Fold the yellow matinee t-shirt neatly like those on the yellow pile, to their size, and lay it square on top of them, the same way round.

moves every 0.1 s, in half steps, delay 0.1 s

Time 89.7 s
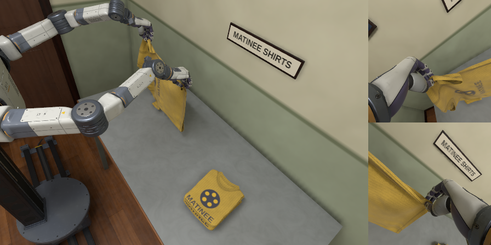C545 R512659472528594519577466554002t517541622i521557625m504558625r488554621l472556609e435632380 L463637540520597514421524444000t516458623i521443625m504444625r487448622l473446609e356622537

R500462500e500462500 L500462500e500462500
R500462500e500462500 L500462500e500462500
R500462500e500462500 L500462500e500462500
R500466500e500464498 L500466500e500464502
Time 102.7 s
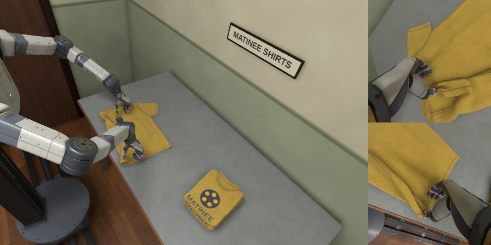C545 R449747427464591478578542547045t514517624i521577625m504576625r487577621l472579609e428653355 L422748512471594484419467452044t515483624i521424625m504423625r487423622l472421609e345659539

R500500502502500496500 L502500500502500496500
R502500500
hold
Rm500501500l500501500 Li500499500r500499500
R498494498502500496500 L498494500502500496500
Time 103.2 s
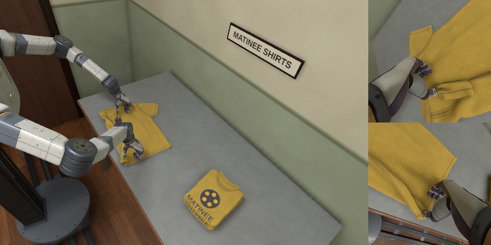C545 R449747428465591479578540547045t514517624i521577625m504576625r487577621l472579609e428653355 L422748512473595484418469451045t515483624i521424625m504423625r487423622l472421609e345659539

R498486498506500490500t501499500i500501500m500502500r500501500l500502500e500488484 L498488498504500494500t500502500i500498500m500499500r500499500l500499500
R496480498508500486500 L496482498506500490500
R494478498510500484500t500498500i500502500m501502500r500502500l500502500 L496480498506500490500i500498500m500498500r500498500l500498500
R494478496512502482500 L494480498506500488500
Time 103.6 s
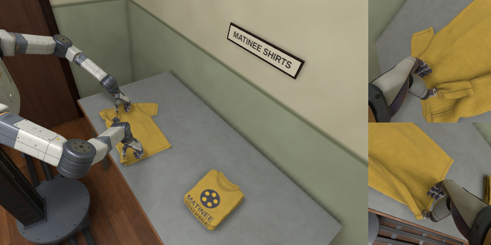C545 R449744427472595483581532549047t515516624i521578625m503578626r487578621l472580609e428651350 L422745512478597487417475451047t515484624i521422625m504422625r487422622l472420609e342658541

R492480494512502480500t500497500i500502500m500502500r500503500l500502500 L494478496508500486500t500502500i500498500m500498500r500498500l500498500
R490482494512500480500t500498500r500502500 L492482494508502486500
R488486492512500478500t500498500i500502500r500502500l501502500 L490486492508502486500t500502500i500498500m500498500r500498500l501498500
R486490492514502476500m500501500 L486490488510502482500e482500510
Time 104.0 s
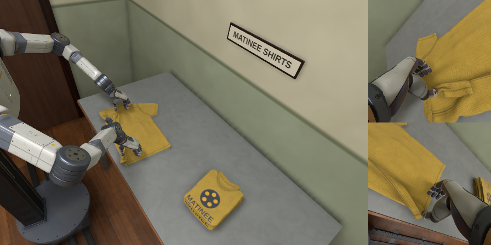C545 R447740426486599492585516551051t515514624i521580625m504580626r487581621l472582609e425652342 L421741511488599493415486450051t515486624i521420625m504420625r487420622l472418609e339658543

R480492490516504474500t500498500m500501500r500501500 L482492484512504480500t500502500l500498500
R474494490516504472500t500499500 L478492478512506478500i500499500m500499500r500499500l500499500
R470496488514502472500t500499500i500501500m500501500r500501500l500501500 L474496472512506478500i500499500m500499500r500499500l500499500
R468496488514502472500t500499500m500501500r500501500e474524474 L474496470512506476500
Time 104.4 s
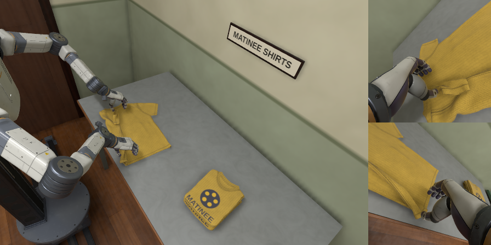C545 R444739425506600503587494549054t515512624i521581625m504581626r487582621l473584609e419657335 L417739507503600502412503452054t515488624i521419625m504419625r487418622l472416609e334660545

R470498488516504470500i500502500m500502500r500502500l500502500e474526478 L474498470512506476500t500501500i500499500m500499500r500499500l500499500
R474500492516504472500t500499500l500501500 L478498476512506478500
R480502494514504474500r500501500 L484500482510506480500
R490506496510502480500 L492504490508504484500
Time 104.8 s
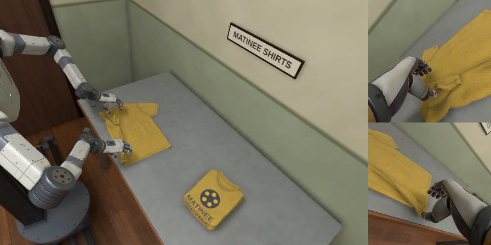C545 R439738423526596514584471545056t515511624i522583625m504583626r487583621l473586609e414662331 L413738502519598510412522457056t515489624i521418625m504418625r487417622l472415609e329665544

R494512500508500488500 L496510494506502488500
R500520502504500492500 L500516498504500492500
R500528500502500494500 L500522500502500496500
R500532500502500496500 L500524502502500496500e502508494
